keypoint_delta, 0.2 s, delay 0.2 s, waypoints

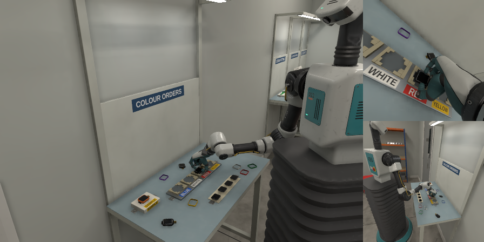R 70 676 1132, 0 100 0, -81 0 59, 20, tips 17 22 107, 17 69 108, 6 45 63, -10 43 56, -22 42 51. Base. Camera 694, -1 33 95, 100 4 0

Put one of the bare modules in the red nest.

R500504500488501508512501492t500501499i501498499m500500500r500500500l501500500 B500500501
